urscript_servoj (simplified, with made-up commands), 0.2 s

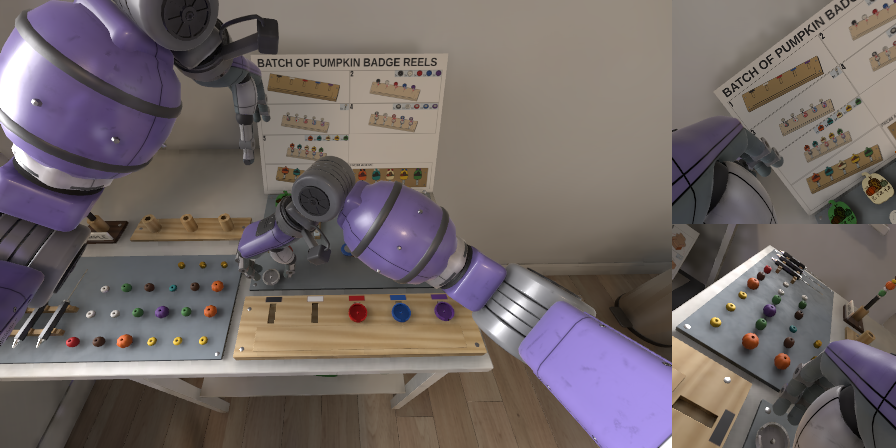R joints 75 11 -59 96 60 -75 -22, 434 117 33, 0 -1 -100, 5 100 -1, 41, tips 15 19 124, 23 74 125, 6 75 125, -10 41 66. L joints 91 28 -37 109 39 -109 44, 563 126 236, -1 0 -100, -100 0 1, 96, tips 15 12 123, 21 -106 124, 4 -106 125, -13 -107 122. Torso joints 387. Base. Head 0 50. Camera 177 0 476, 64 0 -77, 0 -100 0
right: servoj([1.3111, 0.1955, -1.0279, 1.6751, 1.0436, -1.3111, -0.3868])
right: rq_move(146)
right: set_thumb([0.015, 0.019, 0.124])
right: set_index([0.023, 0.074, 0.125])
right: set_middle([0.006, 0.075, 0.125])
right: set_ring([-0.010, 0.041, 0.066])
left: servoj([1.5808, 0.4859, -0.6505, 1.9050, 0.6742, -1.9079, 0.7747])
left: rq_move(0)
left: set_thumb([0.015, 0.012, 0.123])
left: set_index([0.021, -0.106, 0.124])
left: set_middle([0.004, -0.106, 0.125])
left: set_ring([-0.013, -0.107, 0.122])
set_torso([0.387])
set_base([0.000, 0.000, 0.0000])
set_head([-0.0004, 0.8730])

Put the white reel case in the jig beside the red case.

right: servoj([1.3126, 0.1834, -1.0304, 1.6610, 1.0340, -1.3017, -0.3875])
right: set_ring([-0.010, 0.041, 0.065])
set_head([0.0007, 0.8731])
